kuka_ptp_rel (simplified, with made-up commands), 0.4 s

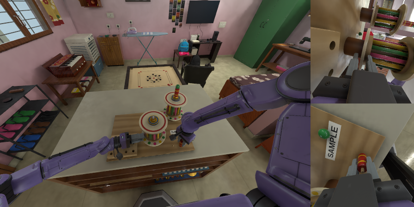R joints 138 28 18 127 -59 -41 131, 390 -212 55, 0 0 -100, -87 -50 0, 25. L joints 56 56 87 107 9 -31 -29, 442 25 80, 16 -98 -14, 2 -14 99, 24. Torso joints 782. Base. Camera 131 -12 661, 71 -10 -70, -14 -99 0

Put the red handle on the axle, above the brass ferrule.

R: PTP_REL {A1 5.53, A2 2.12, A3 1.08, A4 1.47, A5 6.17, A6 -5.26, A7 -2.04}
R: GRIP(0.0)
L: PTP_REL {A1 -0.04, A2 0.10, A3 0.02, A4 0.16, A5 -0.02, A6 0.07, A7 -0.09}
